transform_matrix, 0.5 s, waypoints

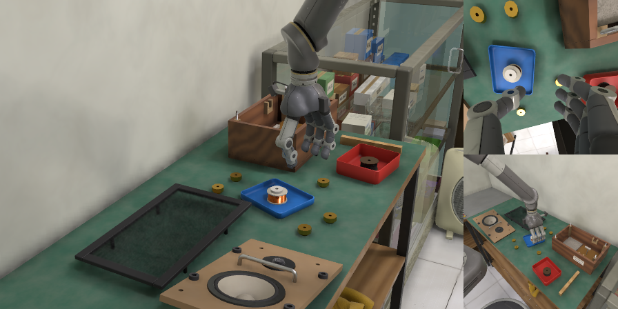R 528 -69 108, -3 -4 -100, -55 -84 5, 58, tips 0 -42 176, 30 40 178, 0 40 178, -30 40 178. Base. Camera 378 1218 683, 22 -88 -41, -97 -24 -1
matrix: 0.837 -0.546 -0.034 0.528 -0.547 -0.836 -0.043 -0.069 -0.005 0.055 -0.998 0.108; gripper: 0.058; thumb: 0.000 -0.042 0.176; index: 0.030 0.040 0.178; middle: 0.000 0.040 0.178; ring: -0.030 0.040 0.178
base: 0.000 0.000 0.000

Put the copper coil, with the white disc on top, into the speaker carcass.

matrix: 0.806 -0.591 -0.031 0.581 -0.591 -0.805 -0.045 -0.011 0.001 0.054 -0.999 0.074; gripper: 0.059; thumb: 0.000 -0.043 0.176; ring: -0.030 0.041 0.178
